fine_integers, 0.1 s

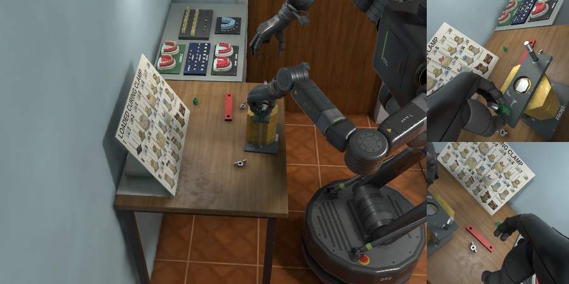R 431 -211 251, 1 0 -100, 100 0 1, 62, tips 15 8 124, 24 85 126, 7 85 125, -10 40 66, -21 39 59. L 498 10 179, 0 0 -100, -67 74 0, 11, tips 15 -35 124, 24 -61 125, 6 -60 125, -10 -43 56, -22 -42 51. Base. Camera 804 1169 1219, -9 -71 -70, -99 15 -3
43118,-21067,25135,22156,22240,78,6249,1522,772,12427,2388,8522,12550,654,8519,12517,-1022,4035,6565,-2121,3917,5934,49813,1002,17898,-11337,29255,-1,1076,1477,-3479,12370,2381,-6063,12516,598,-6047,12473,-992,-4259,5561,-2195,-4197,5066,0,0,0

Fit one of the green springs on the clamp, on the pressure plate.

43129,-21053,25131,22153,22235,78,6315,1536,780,12429,2386,8541,12550,648,8565,12520,-1031,4033,6520,-2083,3923,5939,49823,1039,17930,-11358,29242,30,0,1477,-3379,12370,2381,-5963,12516,598,-5947,12473,-1018,-4229,5589,-2135,-4129,5113,8,-8,0
